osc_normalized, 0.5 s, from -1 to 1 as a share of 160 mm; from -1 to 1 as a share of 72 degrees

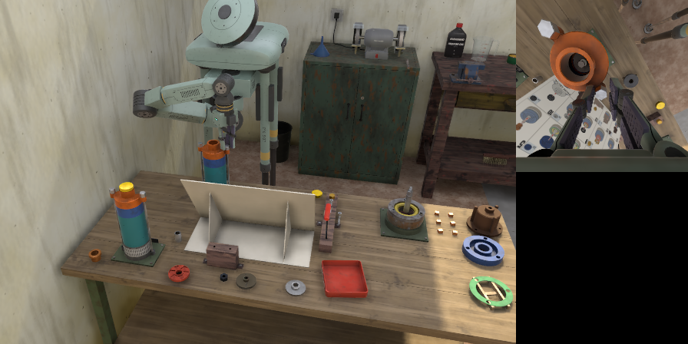R 446 53 286, 0 0 -100, -80 60 0, 25. Base. Camera 1956 509 1142, -83 -18 -53, -21 98 0

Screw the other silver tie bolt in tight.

[0.003, -0.001, 0.001, -0.003, -0.005, 0.008, 0.87, 0.000, 0.000, 0.000]
